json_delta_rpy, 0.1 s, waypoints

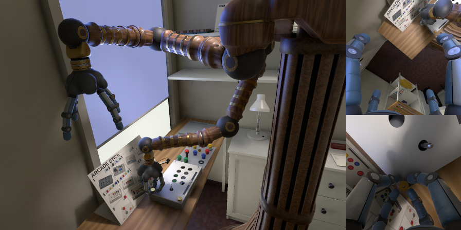R 527 229 918, 0 -1 -100, -17 99 -1, 33, tips 0 -27 179, 26 0 179, 0 26 179, -27 0 179. L 526 488 1449, 0 0 -100, 0 -100 0, 195, tips 0 110 179, 110 0 179, 0 -110 179, -110 0 179. Base. Camera -27 914 1722, 45 -80 -39, -88 -47 -7

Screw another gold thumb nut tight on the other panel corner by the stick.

{"right": {"position": {"x": 0.2, "y": 0.3, "z": -0.3}, "rotation": {"roll": 0.2, "pitch": -0.1, "yaw": 13.7}, "thumb": {"thumb_x": 0.0, "thumb_y": 0.4, "thumb_z": -0.1}, "index": {"index_x": 0.4, "index_y": -0.1, "index_z": 0.2}, "middle": {"middle_x": 0.0, "middle_y": -0.1, "middle_z": -0.2}, "ring": {"ring_x": -0.7, "ring_y": -0.2, "ring_z": -0.2}}, "left": {"position": {"x": 0.1, "y": 0.5, "z": -0.3}, "rotation": {"roll": 0.1, "pitch": 0.0, "yaw": 0.0}}, "base": {"forward": 0.4, "left": -0.3, "turn_left": 0.0}}
